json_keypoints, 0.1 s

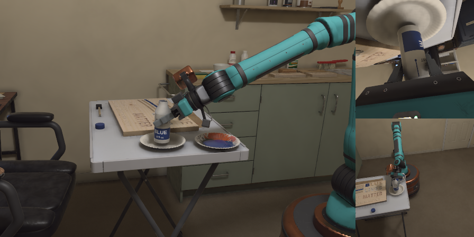R 813 -99 83, 77 -31 -56, 38 93 0, 52. Camera 1026 918 413, -25 -92 -30, -97 25 3
{"arm": {"points": [721.0, -61.8, 150.3, 799.8, -132.0, 82.9, 826.7, -65.6, 83.2]}}

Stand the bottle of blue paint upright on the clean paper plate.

{"arm": {"points": [720.6, -62.0, 141.9, 800.5, -129.6, 74.5, 825.1, -68.7, 74.8]}}
